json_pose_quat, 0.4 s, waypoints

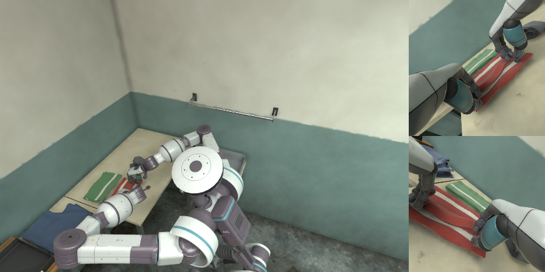R 753 -154 837, 15 2 -99, 96 22 15, 9, tips 21 43 153, 30 73 155, 6 73 154. L 688 18 836, 21 1 -98, -98 5 -21, 5, tips 21 -45 153, 30 -70 154, 6 -70 154. Base. Camera -185 651 2093, 34 -73 -59, -90 -43 1
{"right": {"position": [0.753, -0.154, 0.837], "rotation": [0.053, 0.621, 0.781, 0.052], "gripper": 0.009, "thumb": [0.021, 0.043, 0.153], "index": [0.030, 0.073, 0.155], "middle": [0.006, 0.073, 0.154]}, "left": {"position": [0.688, 0.018, 0.836], "rotation": [0.079, -0.685, 0.721, -0.067], "gripper": 0.005, "thumb": [0.021, -0.045, 0.153], "index": [0.030, -0.070, 0.154], "middle": [0.006, -0.070, 0.154]}, "base": [0.000, 0.000, 0.000]}

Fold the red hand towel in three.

{"right": {"position": [0.752, -0.154, 0.829], "rotation": [0.054, 0.620, 0.781, 0.053], "gripper": 0.010, "index": [0.030, 0.074, 0.155], "middle": [0.006, 0.072, 0.154]}, "left": {"position": [0.688, 0.018, 0.831], "rotation": [0.080, -0.685, 0.721, -0.067], "index": [0.030, -0.070, 0.155]}}
